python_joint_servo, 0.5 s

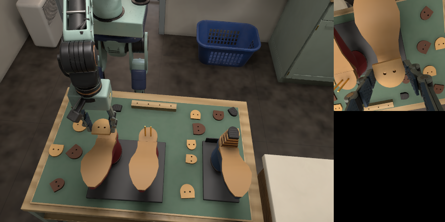R joints -6 47 7 58 -5 76 10, 654 107 271, -1 0 -100, 5 -100 0, 58. Torso joints 413. Base. Camera 1050 302 932, -58 0 -82, -6 100 5
arm.servo_j([-0.112, 0.825, 0.121, 1.006, -0.095, 1.321, 0.167])
arm.gripper.move(0.058)
torso.move(0.413)
base.move(0.000, 0.000, 0.000)

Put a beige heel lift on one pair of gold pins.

arm.servo_j([-0.115, 0.839, 0.115, 0.996, -0.088, 1.309, 0.196])
arm.gripper.move(0.047)
